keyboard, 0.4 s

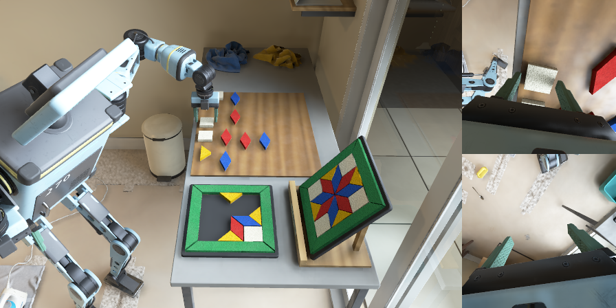R -477 737 461, 0 100 0, 67 0 75, 110. L -103 951 1285, 0 100 0, 100 0 -1, 71. Base. Camera 988, 0 67 74, 100 0 0

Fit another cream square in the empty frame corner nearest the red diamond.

L> f4
